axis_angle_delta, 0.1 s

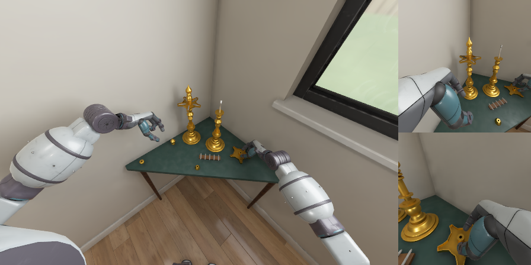R 672 -228 46, 16 53 -83, 96 -28 1, 19, tips 22 30 153, 23 86 155, 9 54 93. L 566 247 293, -3 -47 -88, -100 8 -1, 26, tips 22 -26 153, 22 -90 155, 9 -55 92. Base. Head 6 48. Camera 135 8 805, 67 7 -74, 10 -100 0

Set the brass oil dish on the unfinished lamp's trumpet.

right position: 0.2 0.8 -1.4; rotation: -0.66 -0.68 -0.33 0.2; gripper: 1.9; thumb: 0.0 0.0 0.0; index: -0.1 -0.1 -0.1; middle: 0.0 0.0 -0.1
left position: 0.0 0.0 0.0; gripper: 2.6; thumb: 0.0 0.0 0.0; index: 0.0 0.0 0.0; middle: 0.0 0.0 0.0
base: 0.0 0.0 0.0
head: -0.1 0.0
